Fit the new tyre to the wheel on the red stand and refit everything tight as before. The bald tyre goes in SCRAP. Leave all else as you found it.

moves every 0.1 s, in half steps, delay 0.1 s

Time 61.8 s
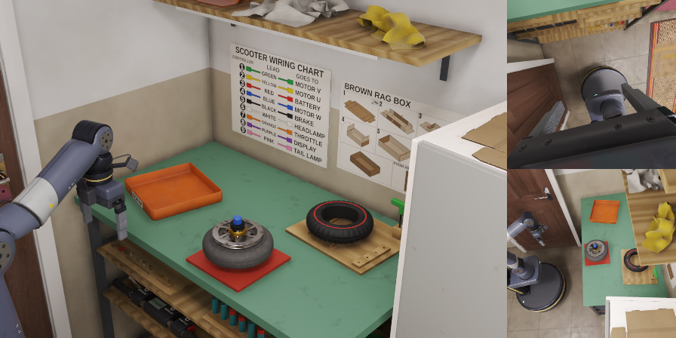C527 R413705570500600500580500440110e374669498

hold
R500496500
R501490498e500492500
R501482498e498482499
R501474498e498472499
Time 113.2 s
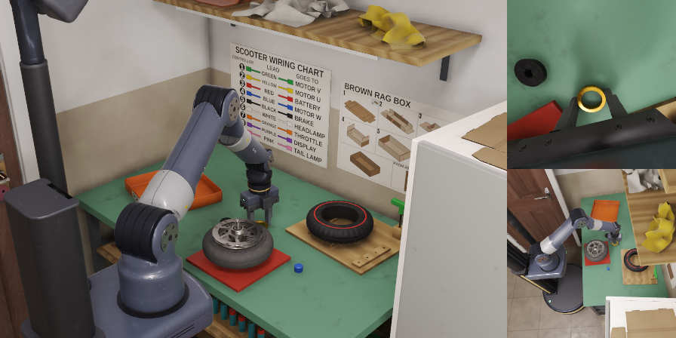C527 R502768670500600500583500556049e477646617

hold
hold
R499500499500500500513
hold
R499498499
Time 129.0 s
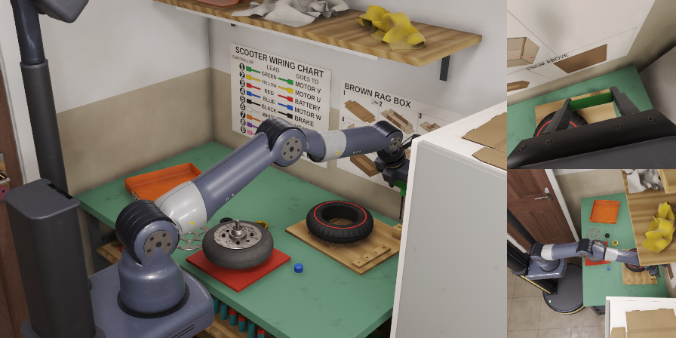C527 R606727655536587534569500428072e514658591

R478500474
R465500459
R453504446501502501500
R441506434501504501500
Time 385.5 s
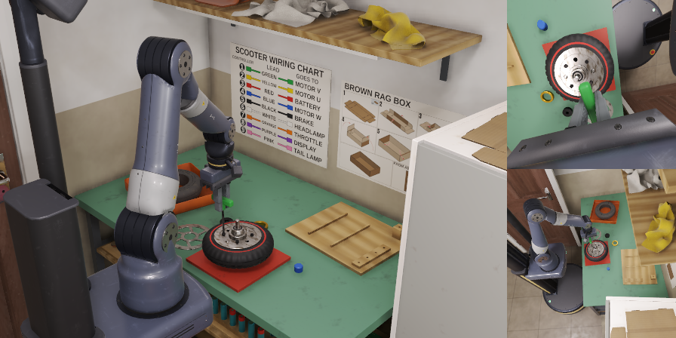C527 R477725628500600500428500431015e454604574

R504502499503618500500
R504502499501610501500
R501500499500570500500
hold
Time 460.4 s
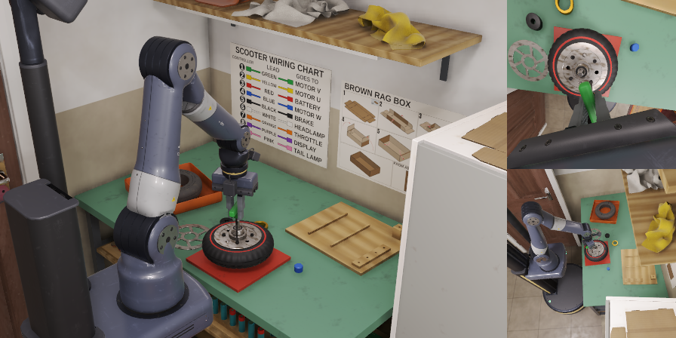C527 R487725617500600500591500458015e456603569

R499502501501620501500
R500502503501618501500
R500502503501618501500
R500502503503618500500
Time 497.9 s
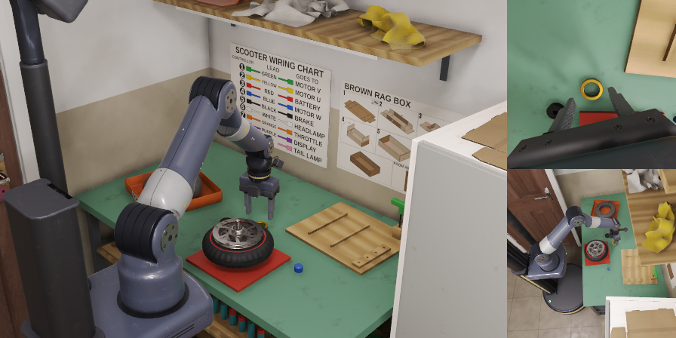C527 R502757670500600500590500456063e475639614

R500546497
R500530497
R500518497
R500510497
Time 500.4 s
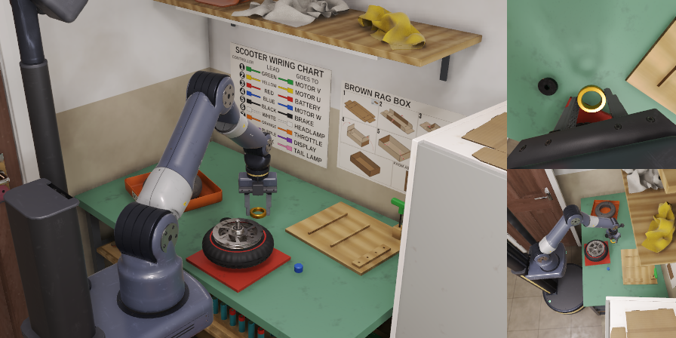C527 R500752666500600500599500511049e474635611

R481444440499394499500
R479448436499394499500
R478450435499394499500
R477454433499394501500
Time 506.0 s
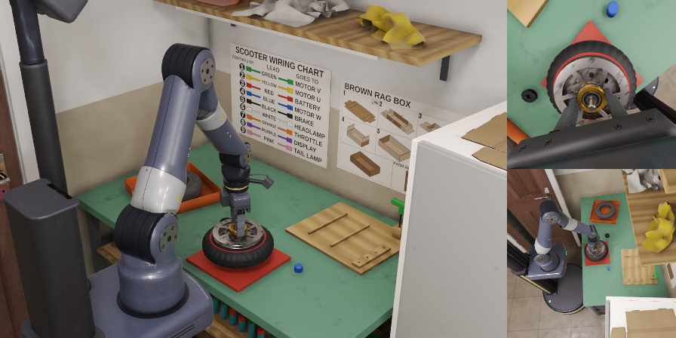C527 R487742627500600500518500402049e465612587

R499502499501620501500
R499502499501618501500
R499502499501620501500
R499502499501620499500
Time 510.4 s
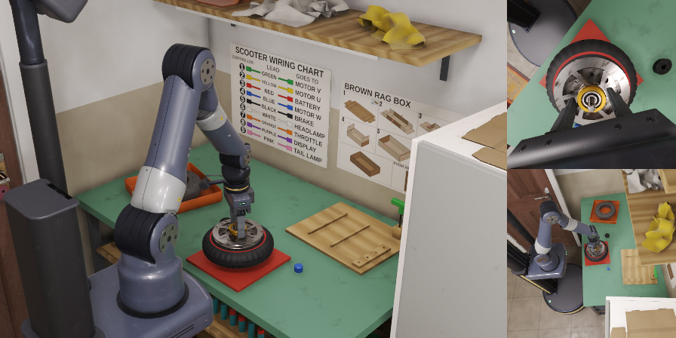C527 R487743627500600500470500596058e465612587

R499500499500502500460
R500500497500500500460
R501498499500500500460
R500498497500500500490
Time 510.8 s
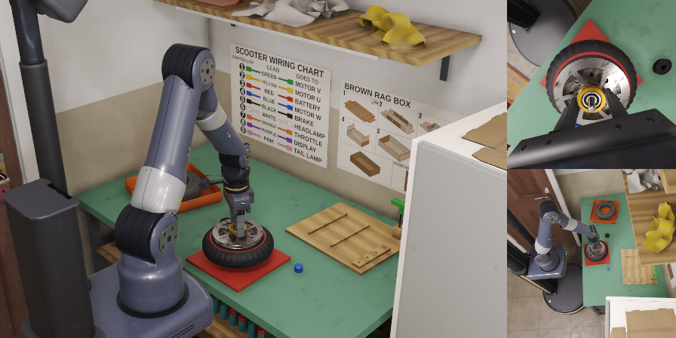C527 R487743627500600500471500596049e465612587

R500498497500508500490
R500498497500550500490
R500498497500592500500
R500498497500614500500
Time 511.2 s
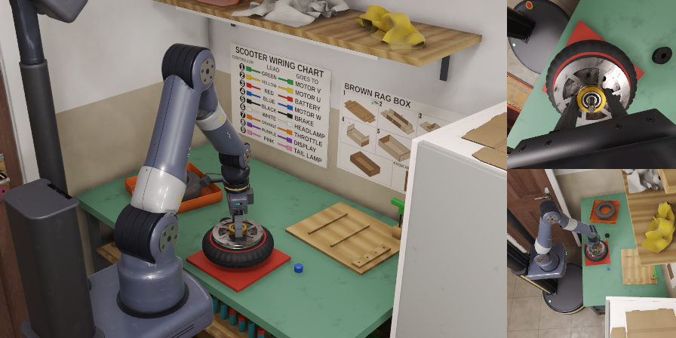C527 R487743627500600500496500600049e465612587

R500498497500616500500
R500498497501618501500
R500498497501616501500
R500498497500616500500
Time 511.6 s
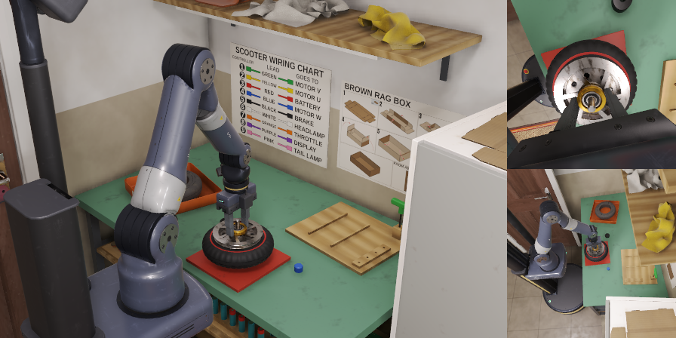C527 R487743627500600500574500567049e465612587

R500498497500614500500
R500498497501616501500
R500498497501616501500
R500498497500616500500
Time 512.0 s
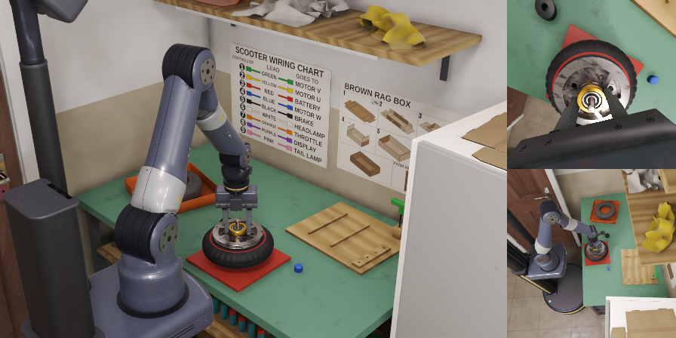C527 R487743627500600500599500487049e465612587

R500498497500616500500
R500498497500616500500
R500498497500618500500
R500498497501616499500
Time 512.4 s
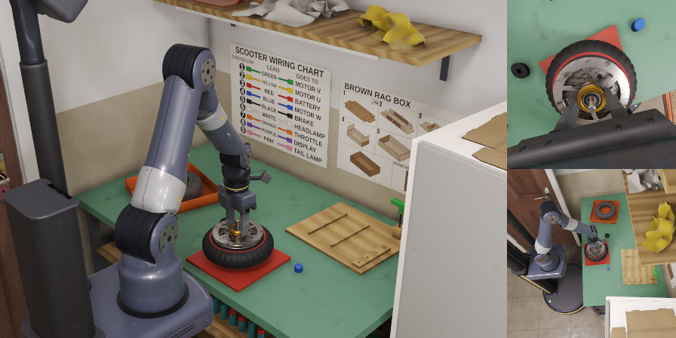C527 R487743627500600499554500416049e465612587

R499498499501616499500
R497498497500616500500
R499498499501616501500
R499498499501616501500
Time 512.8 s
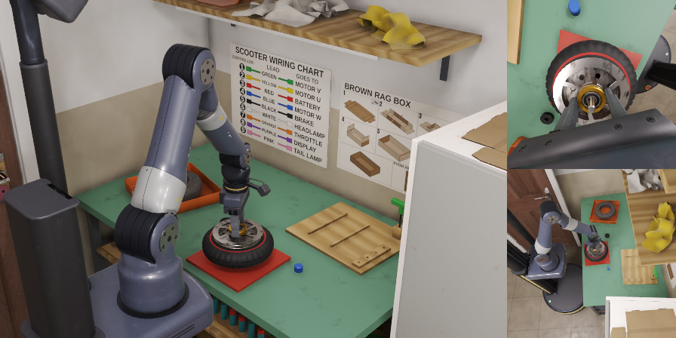C527 R487743627500600499471499404049e465612587

R499498499501616501500
R499498499501616499500
R499498499501616499500
R499498499503616500500
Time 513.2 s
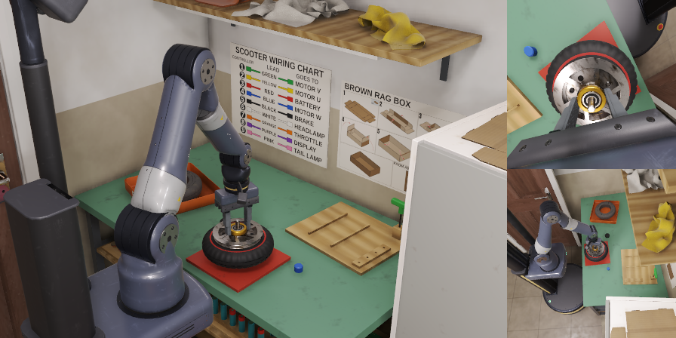C527 R487743627500600499408500461049e465612587

R499498499503610500500
R499498499500570500500
R499498499500526500500
hold
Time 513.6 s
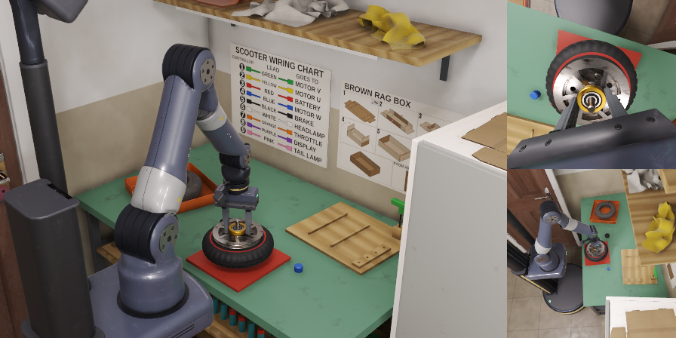C527 R487743627500600500403500523049e465612587

hold
R501498499500498500510
R501498499500498500509
R499498499
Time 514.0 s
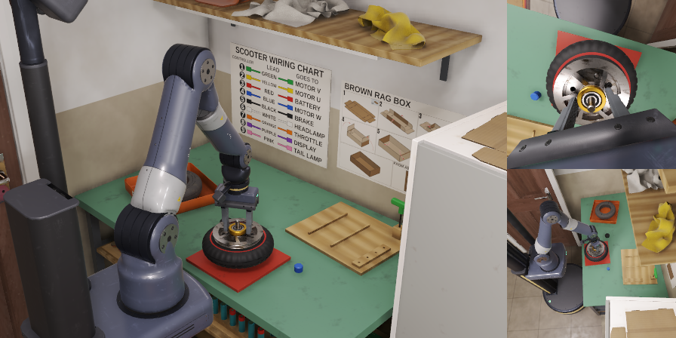C527 R487743627500600500403500523057e465612587

R499498499
R500498497500492500500
R501498499500452500500
R501500499500408500500
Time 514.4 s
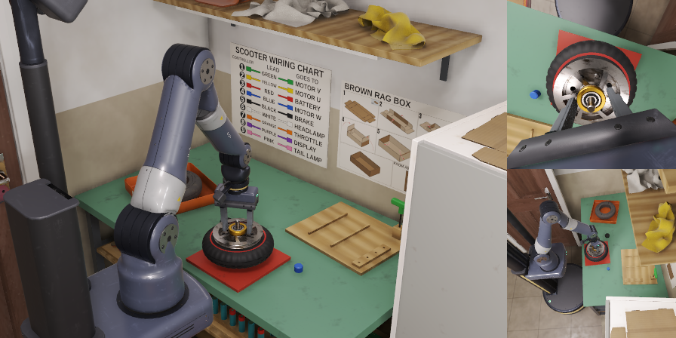C527 R487742627500600499401500516058e465612587

R499500499500390500500
R499500499500384500500
R501498499500384500500
R501498499500384500500
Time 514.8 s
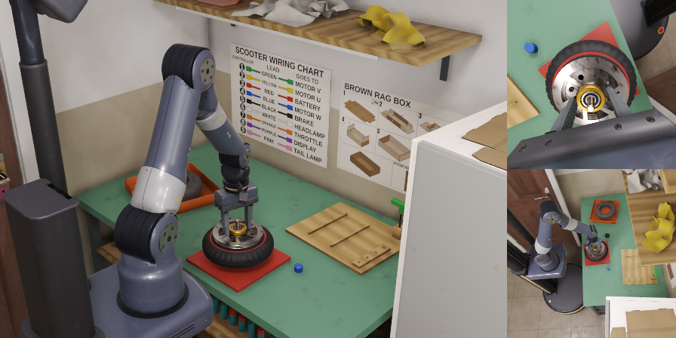C527 R487743627500600500421500438058e465612587

R500498497500384500500
R500500497500384500500
R500500497500382500500
R499498499500384500500
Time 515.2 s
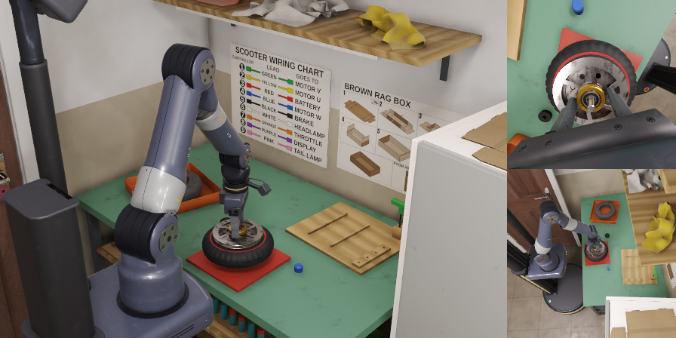C527 R487743627500600500496500400058e465612587

R500498500500384500500
R501498499500384500500
R500500497500382500500
R500500497499386499500
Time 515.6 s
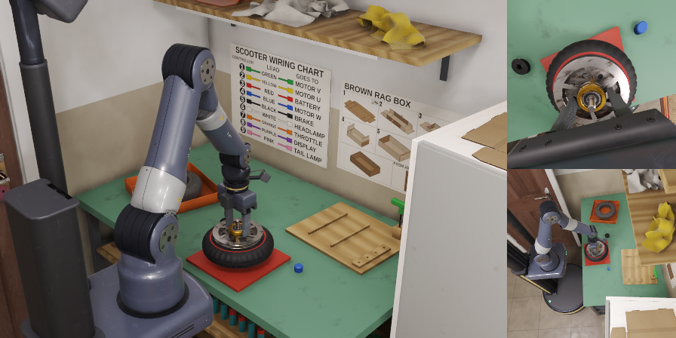C527 R487742627500600500575500434058e465612587

R499500499499384499500
R500498500500382500500
R501498499500384500500
R500498497500386500500
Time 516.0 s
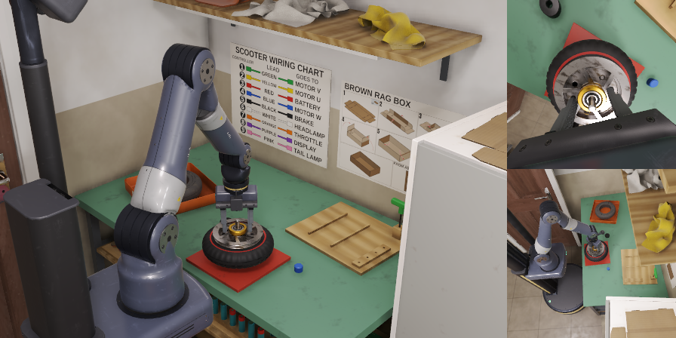C527 R487742627500600500599500515058e465612587

R500498497500384500500
R500498497500384500500
R501500499499386499500
R500500500499384499500
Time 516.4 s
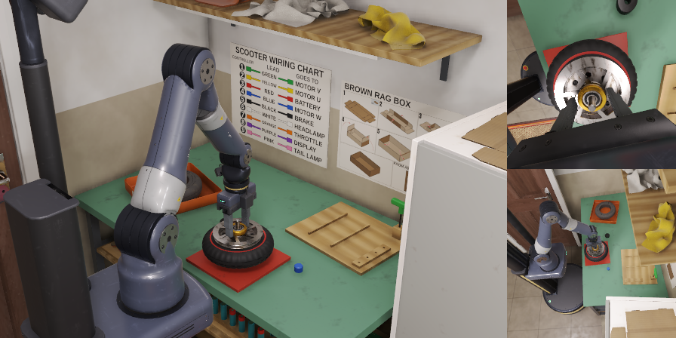C527 R487742627500600500553500585058e465612587

R499500499500382500500
R500498497500392500500
R501498499500432500500
hold
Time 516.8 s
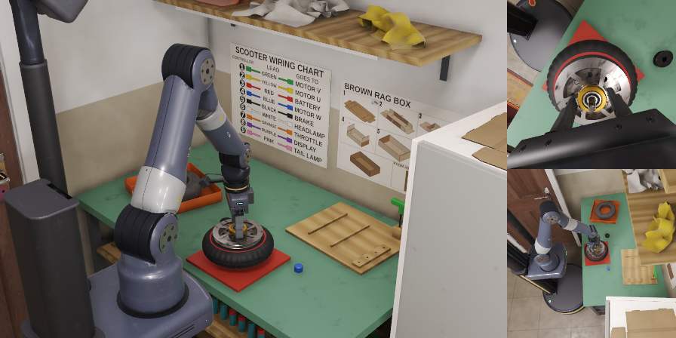C527 R487742627500600499475501597058e465612587

hold
hold
R500500497500500500460
R500500497500500500460
R499498499500500500460
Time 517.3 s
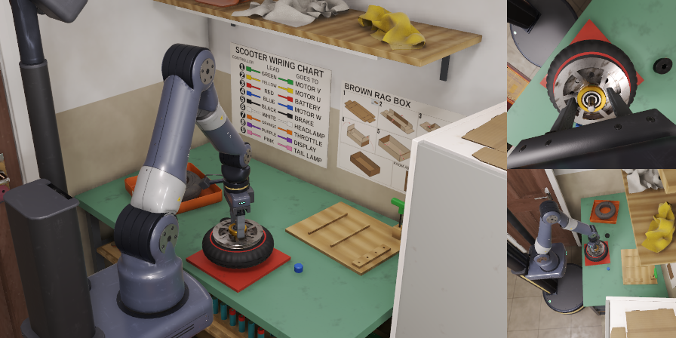C527 R487742627500600499471501596050e465612587

R500498497500500500490
R500498497503526500490
R500498497503572500490
R500498497501604501500
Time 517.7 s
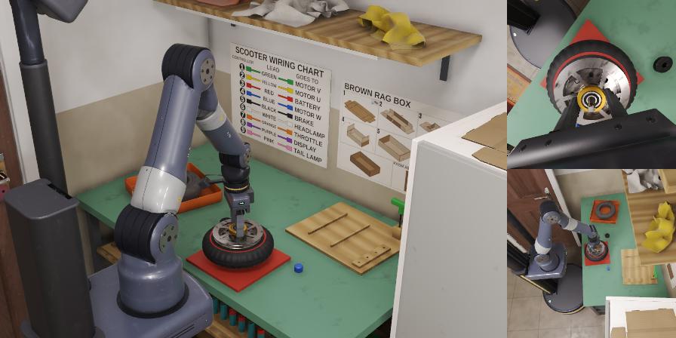C527 R487742627500600500479500598049e465612587

R501498499501614501500
R500498497501616501500
R500498497500616500500
R500498497500614500500
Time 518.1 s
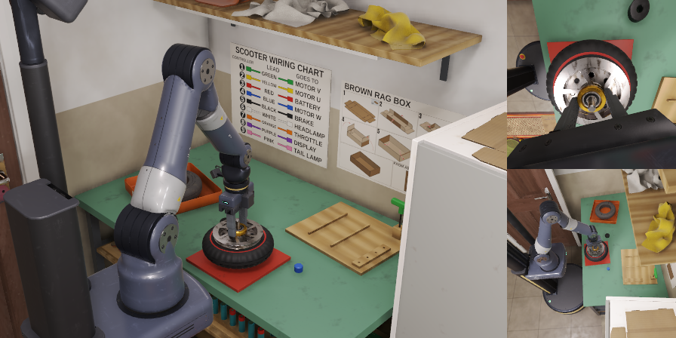C527 R487742627500600500557500582049e465612587

R500498497500616500500
R500498497501616499500
R500498497500616500500
R500498497500616500500
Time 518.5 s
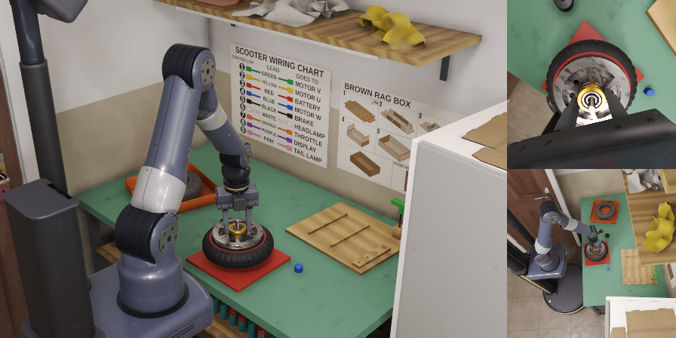C527 R487742627500600500600500510049e465612587

R500498497500618500500
R500498497500618500500
R500498497500614500500
R500498497500618500500
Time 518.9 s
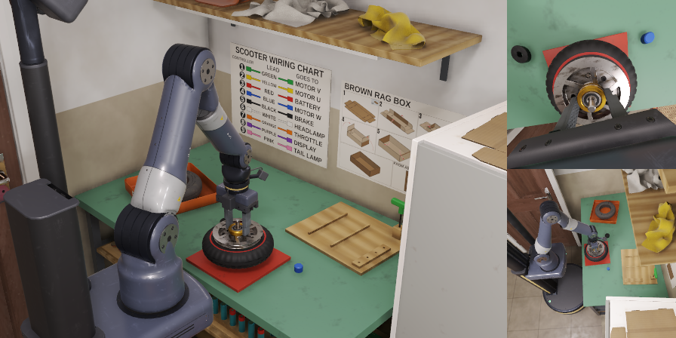C527 R487743627500600500571500430049e465612587

R499498496500616500500
R499498496500618500500
R499498496500616500500
R500498497500614500500
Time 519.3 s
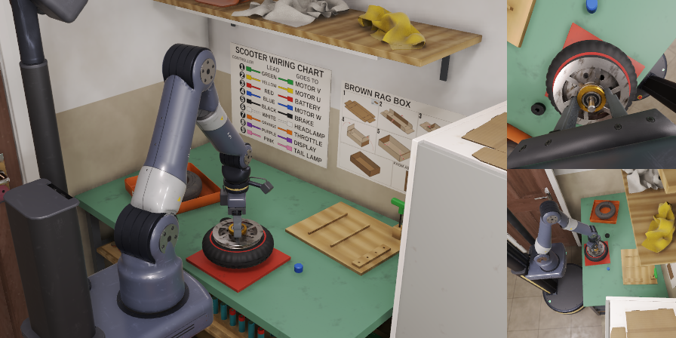C527 R487743627500600500491500400049e465612587

R500498497500616500500
R499498499500618500500
R499498499500616500500
R499498499501618501500
